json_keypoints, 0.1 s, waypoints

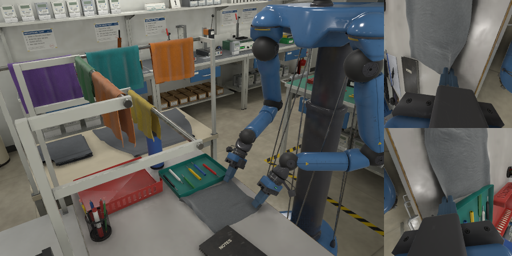R 358 -144 21, 62 9 -78, 79 -4 62, 2. L 372 56 21, 61 -15 -78, -78 5 -62, 2. Base. Camera 1057 674 834, -48 -76 -45, -83 56 -5
{"right": {"points": [284.0, -154.0, 115.1, 349.7, -143.3, 14.7, 366.9, -144.1, 28.2]}, "left": {"points": [298.9, 74.0, 113.9, 363.8, 56.5, 13.9, 380.8, 55.5, 27.5]}, "base": [0.0, 0.0, 0.000]}

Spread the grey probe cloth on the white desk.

{"right": {"points": [276.0, -153.4, 115.7, 340.8, -142.7, 14.6, 358.5, -143.5, 28.4]}, "left": {"points": [291.3, 74.8, 115.3, 354.5, 56.7, 14.3, 371.5, 55.7, 27.4]}, "base": [-0.4, -0.6, 0.000]}
